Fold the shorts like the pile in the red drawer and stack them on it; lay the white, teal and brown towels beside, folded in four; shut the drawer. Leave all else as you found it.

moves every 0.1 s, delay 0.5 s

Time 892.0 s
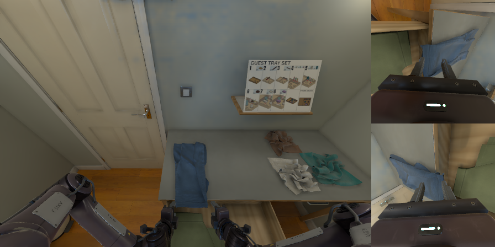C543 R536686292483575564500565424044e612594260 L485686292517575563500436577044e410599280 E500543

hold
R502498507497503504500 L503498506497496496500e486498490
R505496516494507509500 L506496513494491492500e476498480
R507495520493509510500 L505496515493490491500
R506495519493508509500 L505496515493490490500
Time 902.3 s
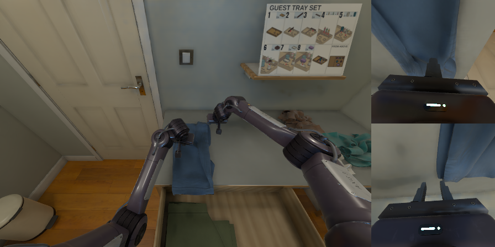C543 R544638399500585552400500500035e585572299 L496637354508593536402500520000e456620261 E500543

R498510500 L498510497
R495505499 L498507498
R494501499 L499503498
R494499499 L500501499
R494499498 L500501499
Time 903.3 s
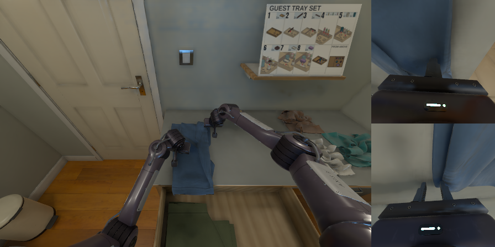C543 R541648402500585553400500500035e579575300 L493648349507594534402500520000e450623256 E500543

hold
L500499499
L500499498
hold
hold
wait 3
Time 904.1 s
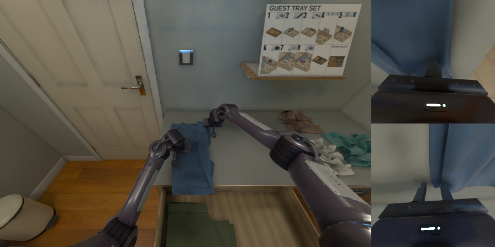C543 R540648402500585553400500500035e578576300 L493648349507594534402500520000e450623256 E500543

R499500499 L500501500
R499501499 L500502500
L499502500
R500500499 L499501500
R500500499500500500483
L499500500
L499501500
hold
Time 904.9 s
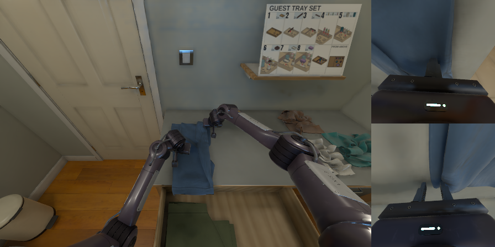C543 R540649402500585553400500500035e578576300 L493649349507594534402500520000e449623256 E500543

L500501499
R500499499 L500501500
R500500500500500500482
L500501500
hold
L499501500
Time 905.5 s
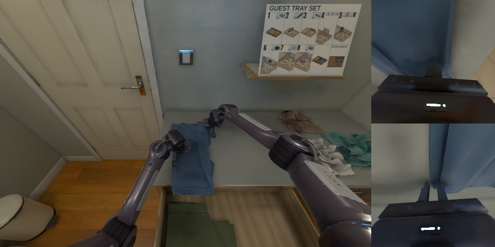C543 R540649402500585553400500500018e578576300 L493649350507594534402500520000e449623256 E500543

hold
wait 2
R501497499497500500510
R503494498494500500513
R504493498494500500500
R504494497494500500540
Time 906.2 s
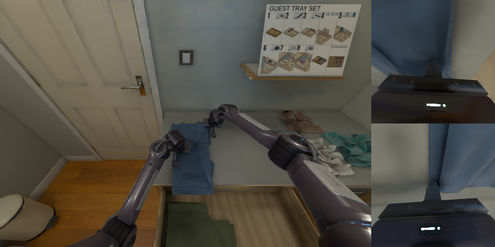C543 R540649403500585553400500500000e577576301 L493650350507594534402500520000e449623257 E500543

R503496498493499501500 L500501499
R503498500492499502500
R502499500492499502500
R500499499495499501500e457487506
R500502496497500500500e473494502
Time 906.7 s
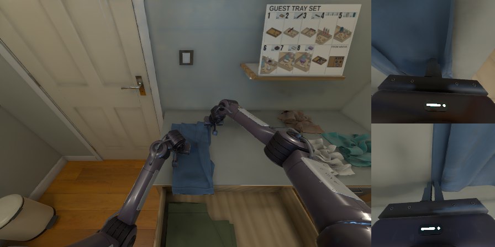C543 R542648402500589546400500500014e574574302 L493650350507594534402500520000e449623257 E500543

R499506493497500500500e487500500
R496505492e495503499
R494500495e499503499
R493498497e499503499
R495499496500501500500e499503499
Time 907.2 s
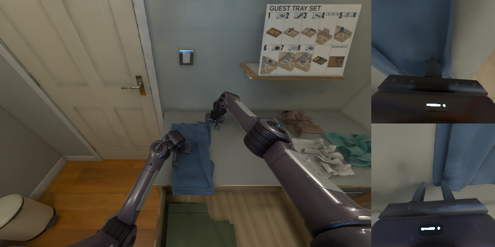C543 R543647404496594535400497498040e558567306 L494650350507594534402500520000e449623257 E500543

hold
hold
hold
hold
hold
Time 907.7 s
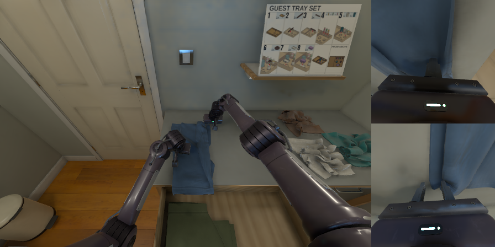C543 R540649402496594533400497498040e554567306 L493649350507594534402500520000e449622257 E500543

R500499497
R500500497
R500500497
R500501497
R500502497
R500502497
R500502497
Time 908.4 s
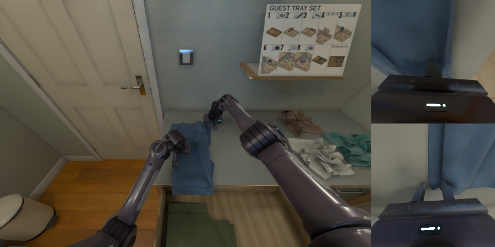C543 R540649403496595532400497499040e554568306 L493649350507594534402500520000e449623257 E500543

hold
R500502497
hold
hold
hold
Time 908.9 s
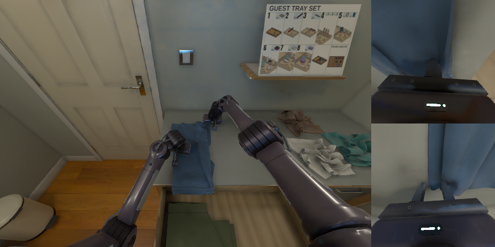C543 R540650403496594533400496498040e553567306 L493649350507594534402500520000e449623257 E500543

R500503497
hold
R500502497
hold
hold
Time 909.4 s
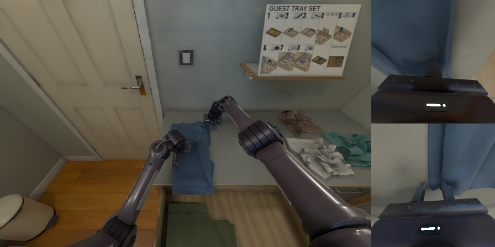C543 R540650403496595532400496498040e553567306 L493649351507594534402500520000e449623257 E500543

hold
hold
R500502497500500499487
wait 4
R501502497500500499497
hold
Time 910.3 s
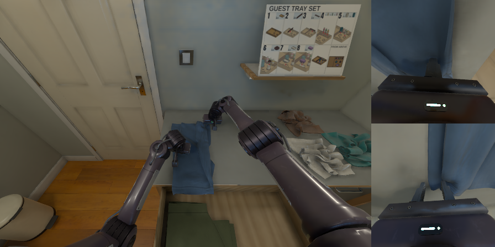C543 R540650403496595532400496498040e553567307 L493649351507594534402500520000e449623257 E500543

hold
R501503497500501500490
R501503497500501500490
R502503496500500499496
hold
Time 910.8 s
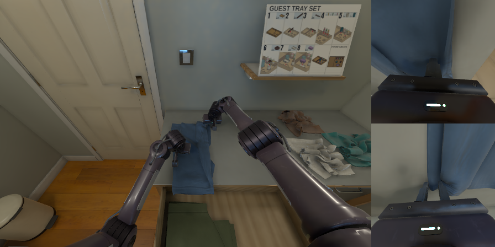C543 R540650404496595532400497498026e553567306 L494649350507594534402500520000e449623257 E500543

R501503496500500500496
hold
hold
R501503495
R500499497500500500500 L500500500
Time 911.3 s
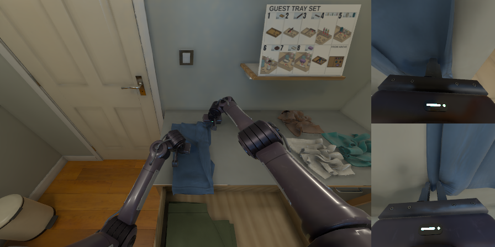C543 R540650404496595532400496498017e553567306 L493649351507594534402500520000e449623257 E500543

hold
L500500499
hold
hold
hold
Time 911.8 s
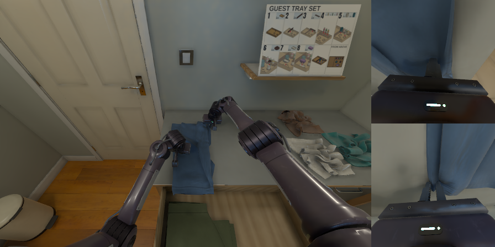C543 R540650404496594533400496498013e553567306 L493649350507594534402500520000e449623257 E500543

R500499496500500500494
R500499497500500500494
R500499497501500500494
hold
hold
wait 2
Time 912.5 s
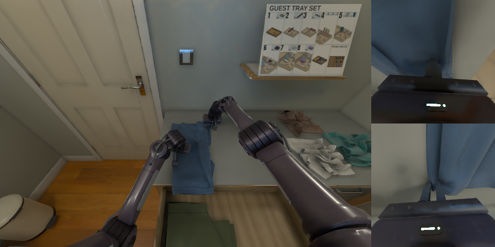C543 R540650404495595532400496498013e553567306 L493649350507594534402500520000e449623257 E500543

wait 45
R503498496501501499500e504505498
R503496496501501498500e508508498
R503495497502501497500e511510498 L500501499
R503495497502501498495e511509498
R503494497502501498500e510506498 L500502499
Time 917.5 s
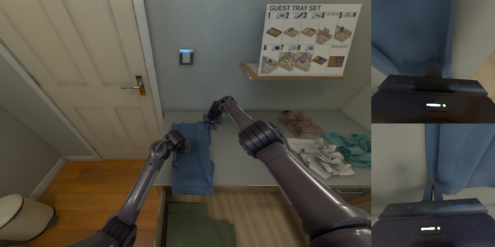C543 R539650404495594533400495498005e553567306 L493649350507594534402500520000e449623257 E500543

R503494498502500498500
R506496499502500499500
R510498500502500500500
R511499500502500500500
R510499500
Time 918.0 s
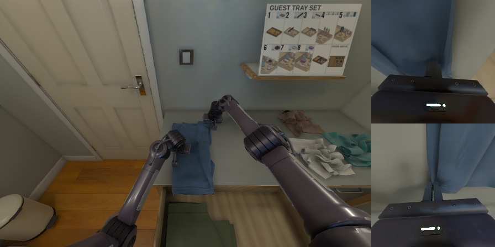C543 R541648404499593535400499500004e558571305 L493649350507594534402500520000e449623257 E500543

R510499500502500500500
R510498501
R511499501502500500500
R510498501
R510499500502500499500
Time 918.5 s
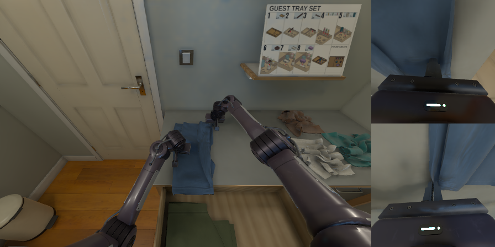C543 R545647405500592539400501500003e564574304 L493650350507594534402500520000e449623257 E500543

R510498501
R511499501502500500500
R510499501
R506499499
hold
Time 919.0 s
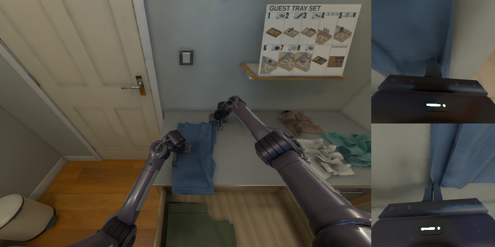C543 R551647406500591541400500499003e568575303 L493650350507594534402500520000e449623257 E500543

R500499498 L499502499
hold
L499501499499500500510
L499495501499500500509
L499489502499500501516
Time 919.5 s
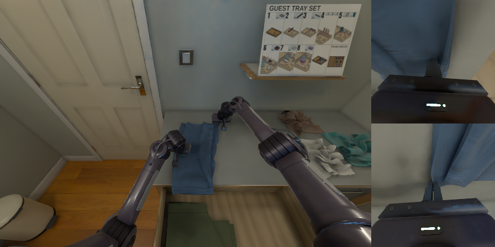C543 R555647407500590543400500499003e570575303 L493650350507594534402500520000e449623257 E500543

L499484503
L499483504500500500511
L499487513501500500500
L500491523502499500504
L501492527
L501492527502499499504
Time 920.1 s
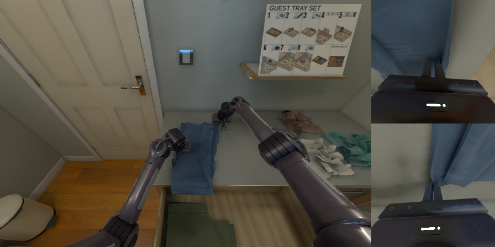C543 R555647407500590543400500500003e570575302 L493648351507594533402500520010e451622257 E500543

L501492527502499499500
L501492526502499500504
L501492526502499500500
L501494526502499499500
L503499527502499499500
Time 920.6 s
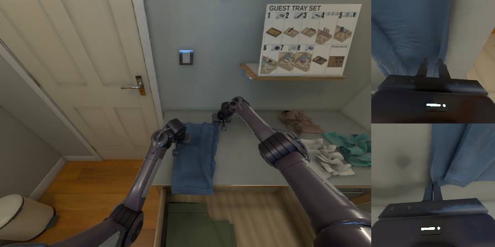C543 R555647407500590543400501500003e571575302 L493641360506594534402499519025e454618266 E500543

L505505527502498500504
L505508526
L505509526501499499503
L506509526501498499500
L506508524
